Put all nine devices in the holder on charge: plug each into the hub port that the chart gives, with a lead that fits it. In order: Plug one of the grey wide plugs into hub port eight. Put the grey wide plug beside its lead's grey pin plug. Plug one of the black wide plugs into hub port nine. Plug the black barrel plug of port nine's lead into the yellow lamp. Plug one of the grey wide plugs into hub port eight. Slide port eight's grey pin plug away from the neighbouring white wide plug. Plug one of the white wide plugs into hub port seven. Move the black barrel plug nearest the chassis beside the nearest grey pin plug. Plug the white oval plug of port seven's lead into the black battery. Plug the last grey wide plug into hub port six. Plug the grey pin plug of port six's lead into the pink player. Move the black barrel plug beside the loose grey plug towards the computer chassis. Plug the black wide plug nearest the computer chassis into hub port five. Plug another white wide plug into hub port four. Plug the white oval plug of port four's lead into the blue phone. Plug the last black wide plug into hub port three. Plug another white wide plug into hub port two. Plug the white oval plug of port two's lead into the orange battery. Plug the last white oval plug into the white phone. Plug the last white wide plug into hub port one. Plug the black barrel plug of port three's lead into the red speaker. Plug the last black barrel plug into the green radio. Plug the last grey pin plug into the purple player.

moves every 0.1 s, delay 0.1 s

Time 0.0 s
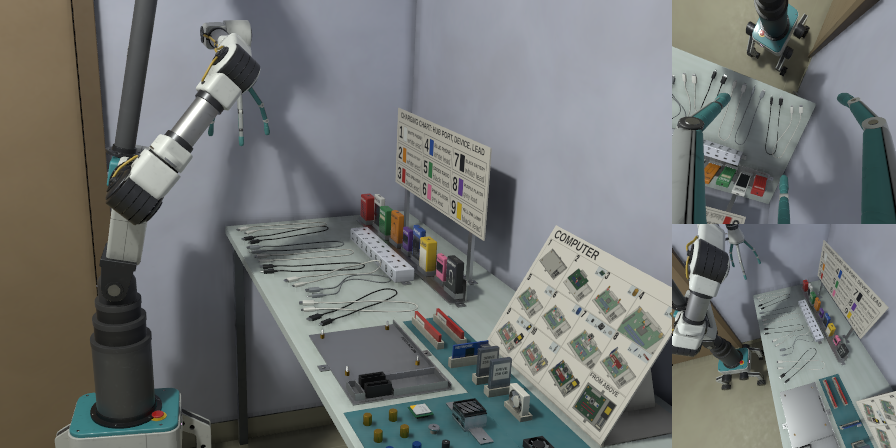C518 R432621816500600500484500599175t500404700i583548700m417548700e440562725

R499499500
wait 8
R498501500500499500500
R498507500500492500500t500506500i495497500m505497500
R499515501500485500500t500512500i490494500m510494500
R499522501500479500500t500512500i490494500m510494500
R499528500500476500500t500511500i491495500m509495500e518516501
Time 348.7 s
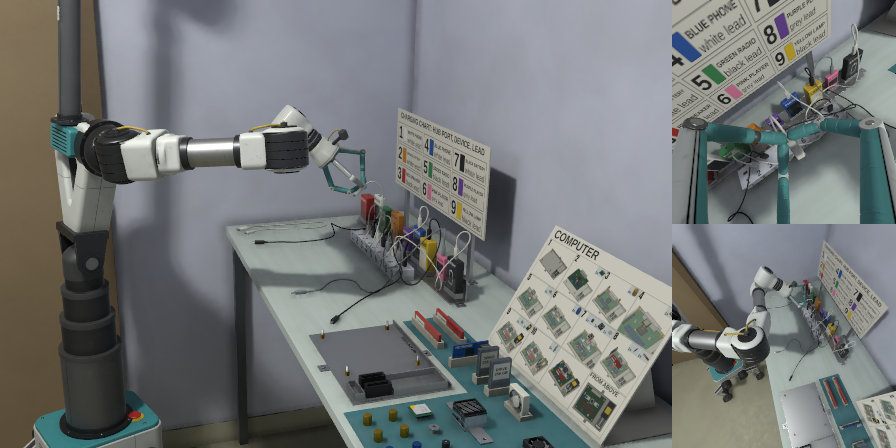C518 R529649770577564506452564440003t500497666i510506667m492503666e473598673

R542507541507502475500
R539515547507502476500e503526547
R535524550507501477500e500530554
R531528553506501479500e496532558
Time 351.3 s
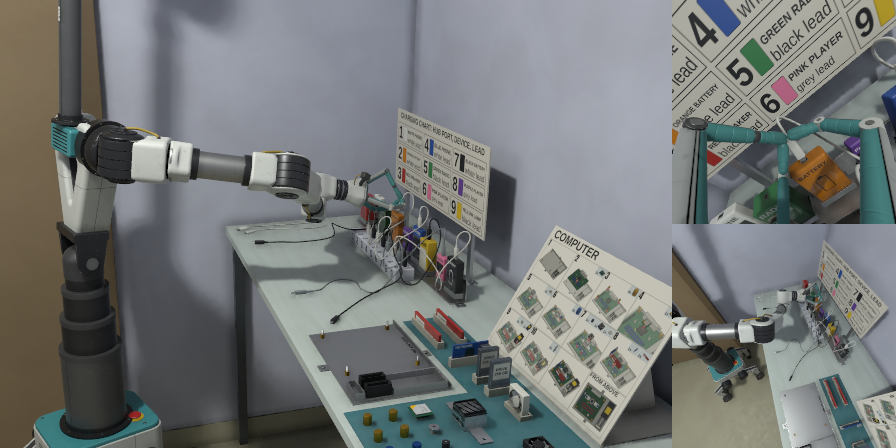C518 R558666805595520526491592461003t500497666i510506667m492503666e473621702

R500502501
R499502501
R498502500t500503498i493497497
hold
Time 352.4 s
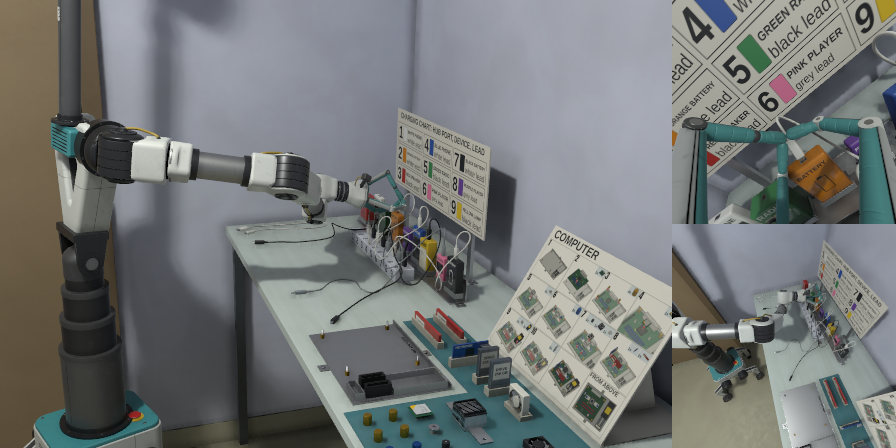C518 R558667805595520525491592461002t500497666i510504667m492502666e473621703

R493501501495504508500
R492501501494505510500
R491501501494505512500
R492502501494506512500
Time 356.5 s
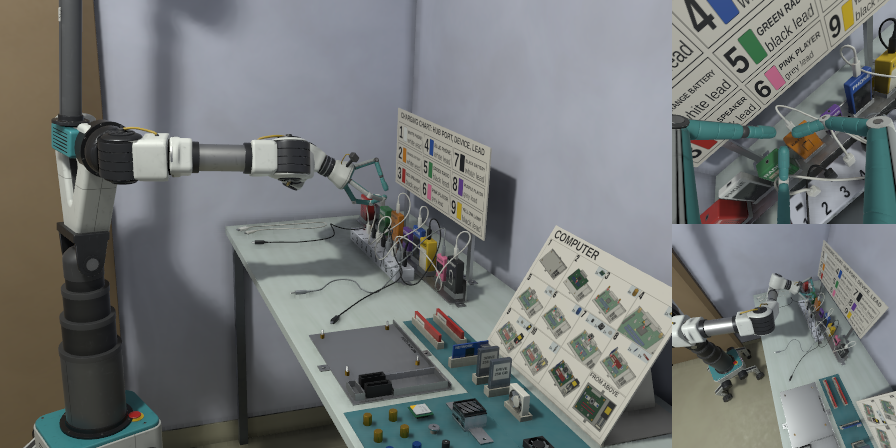C518 R543663804588546510463580453024t500482668i516509668m484508668e473611707

R447484522498499508500e495486520
R441491525495499514500
R441499525492497518500
R444503524490495520500
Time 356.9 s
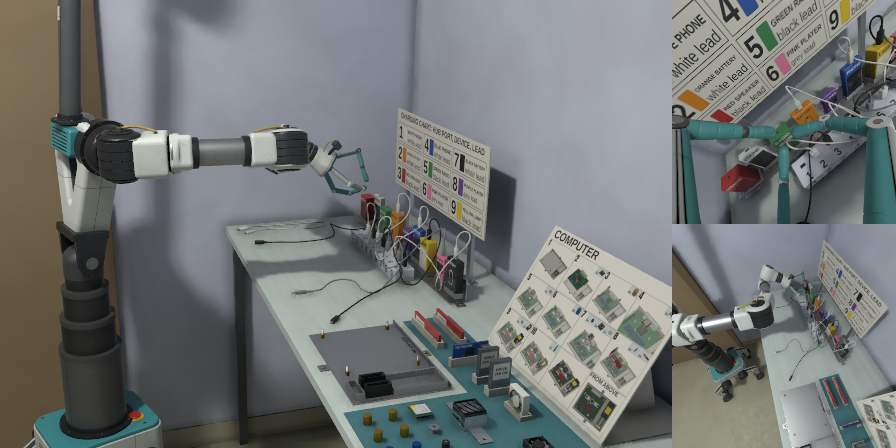C518 R527660810583555510456575450024t500482668i516509668m484508668e472607712

R447506523489493520500
R450508522489492520500
R453510521489491520500
R456511520490490520500
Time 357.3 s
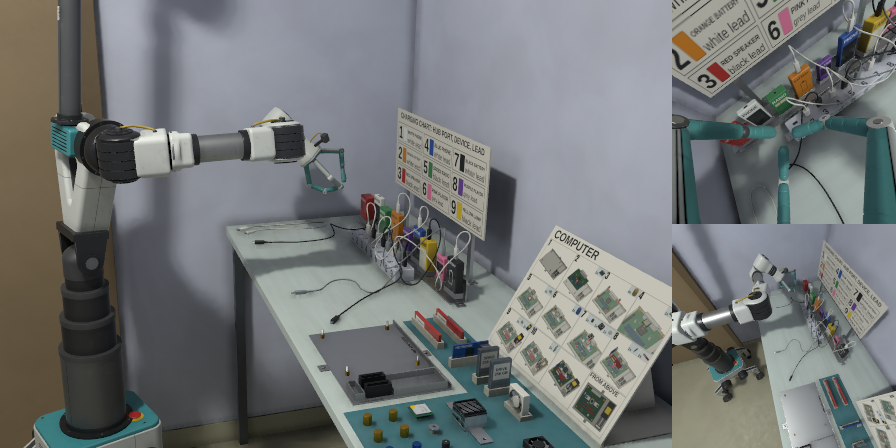C518 R509663818568573508446557438024t500482668i516509668m484508668e470604720

R457512519490490520500
R458513518491489521500
R458514518491489521500
R459515518492488520500
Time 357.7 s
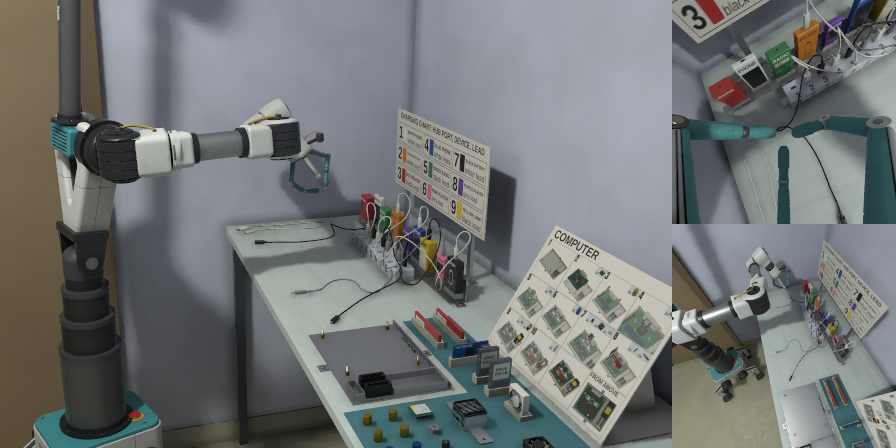C518 R494669824549587506443537427024t500482668i516509668m484508668e467603728

R459517518493488520500
R458518519493487520500e488507523
R457520519494487520500e487509524
R455522519495486520500
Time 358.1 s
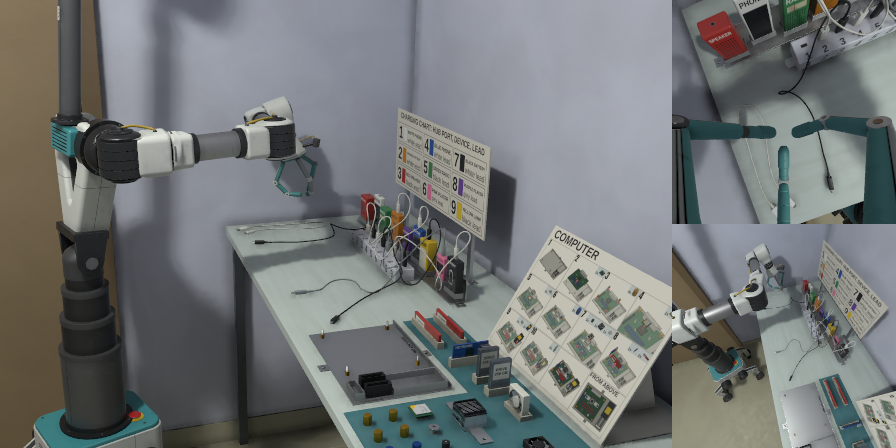C518 R480675830527596503448517417024t500482668i516509668m484508668e463605735

R453526520496486519500
R451530520497487518500
R453533518498488514500
R457534515499490509500
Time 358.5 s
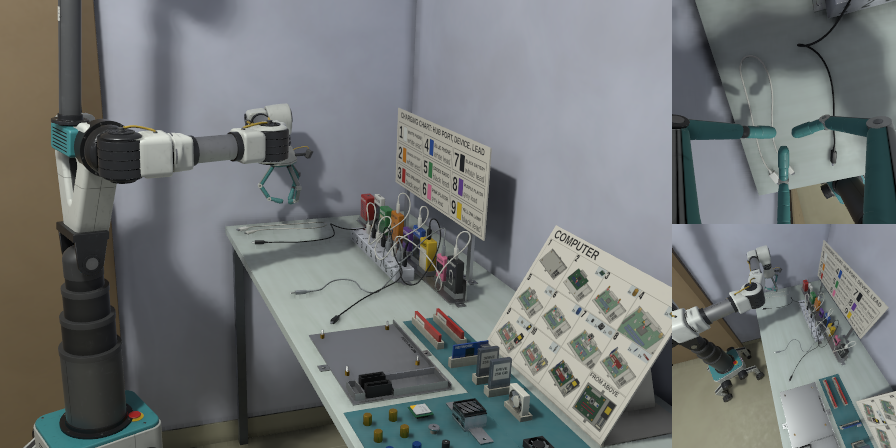C518 R464684836506600501459503409024t500482668i516509668m484508668e459610742

R466530510
R476523505
R485515502
R493507500500500500500
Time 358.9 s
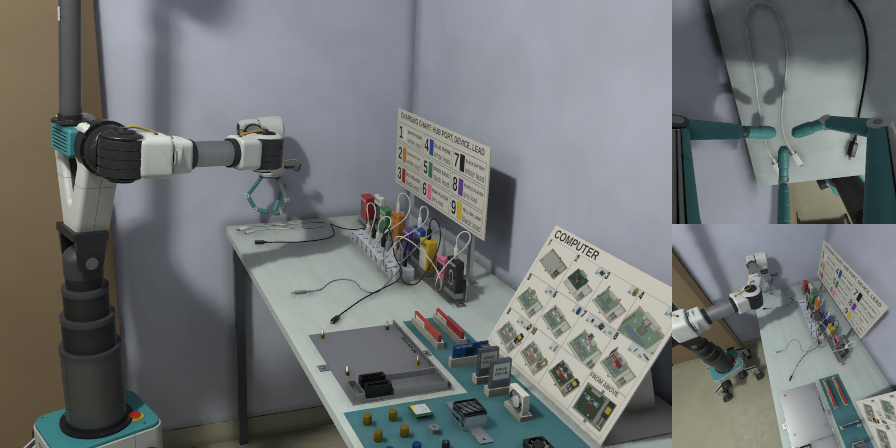C518 R453694840500600500465501406024t500482668i516509668m484508668e455617747

hold
hold
R499499500
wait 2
R492501497
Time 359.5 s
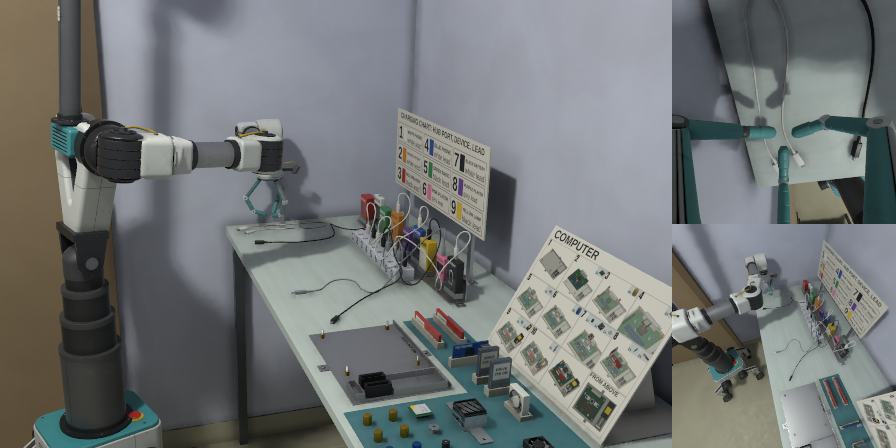C518 R452695840500600500465500406024t500482668i516509668m484508668e455618747

R484503494500499500500e503501497
R475508490e504503494
R470511487
R470516488500499500500
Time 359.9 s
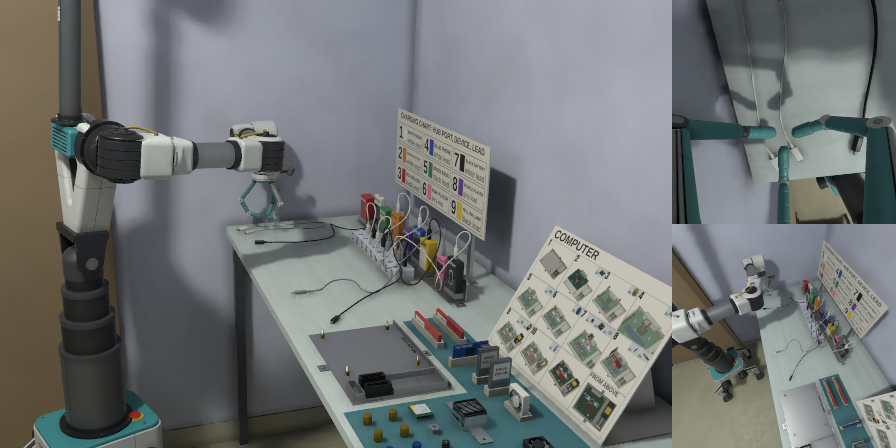C518 R447697838500600500466500406024t500482668i516509668m484508668e455618746

R474520489
R482521493
R490518496
R495514498
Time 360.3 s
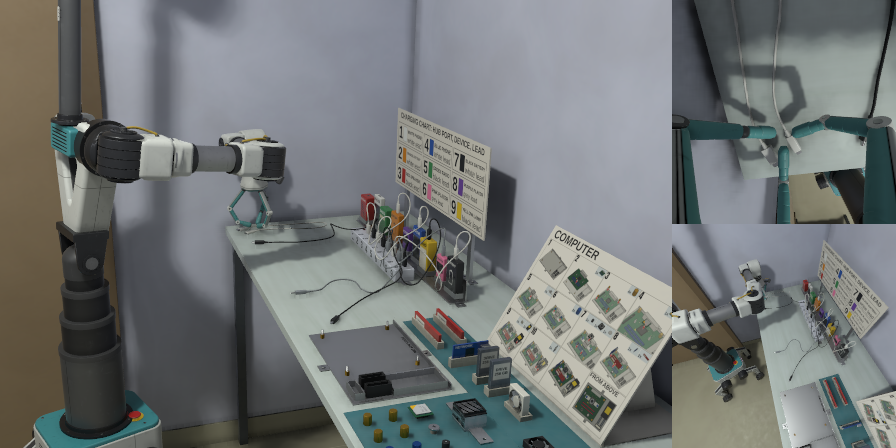C518 R440703835501600500466501406024t500482668i516509668m484508668e456622744

R497509499
R499505500
R499503500
hold
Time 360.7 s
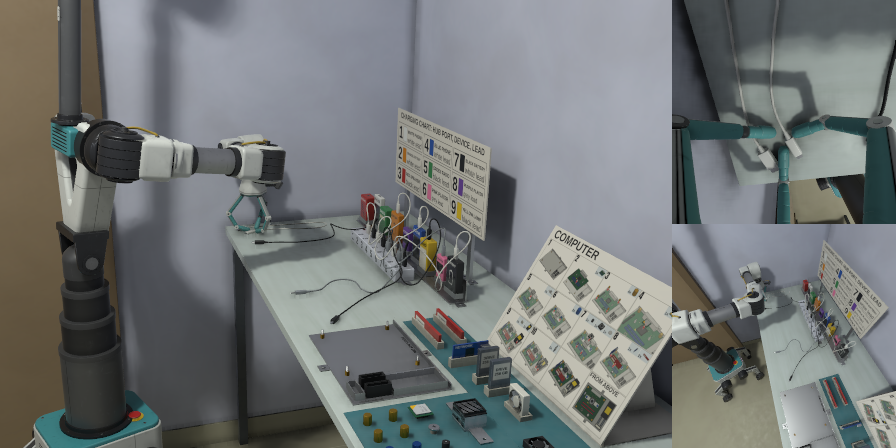C518 R439707834500600500466500406024t500482668i516509668m484508668e456624744

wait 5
R498501500
hold
hold
Rt500505500i495498500m505498500
hold
R499500499i495497500m505498500
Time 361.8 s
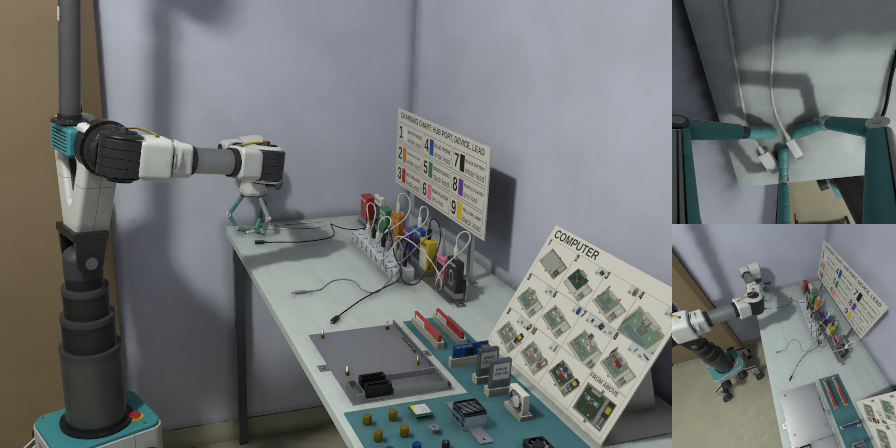C518 R439707834500600501466501406018t500485667i513508668m487508668e456624744

Rt500504501i500499500m505497500
Rt500504501
R499500500t500504501i500501500m501500500
Rt500505500
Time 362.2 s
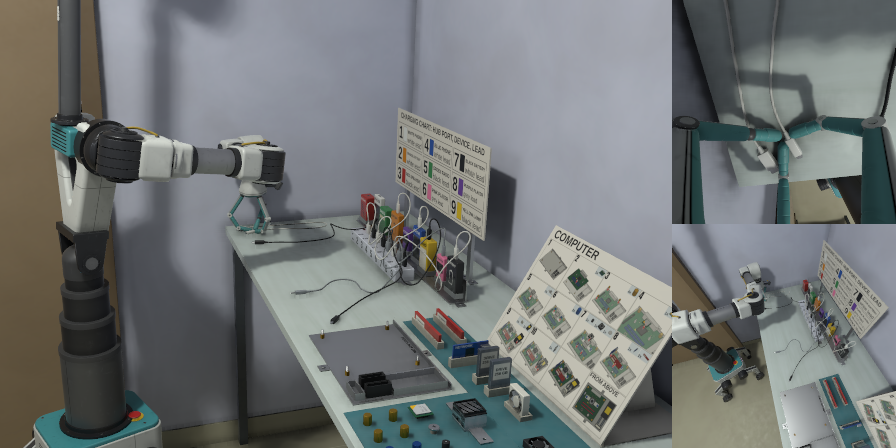C518 R439707834500600500467501406011t500490667i513506668m490505668e456624744

Rt500505500
Rt500505500
Rt500500499i497499498m503499498
Rt500501498i494497497m506497497
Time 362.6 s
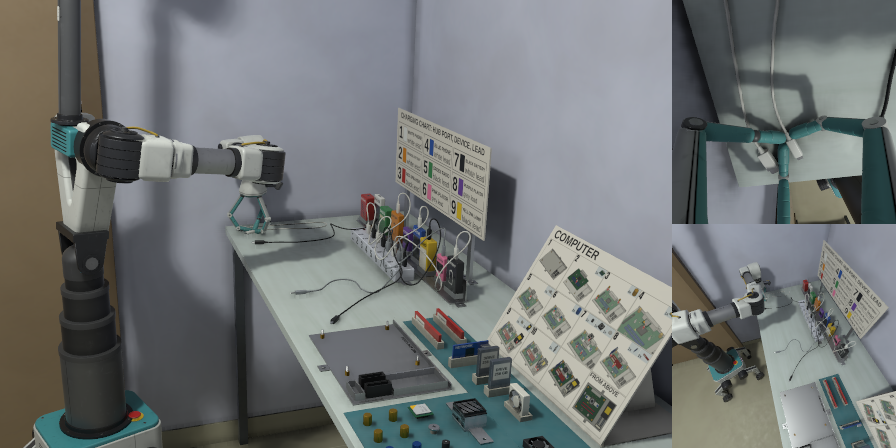C518 R439707834500600500466500406008t500496667i513507668m489506668e456624744

Ri493496496m507497496
Rt500503498m506497497
hold
Ri494498498
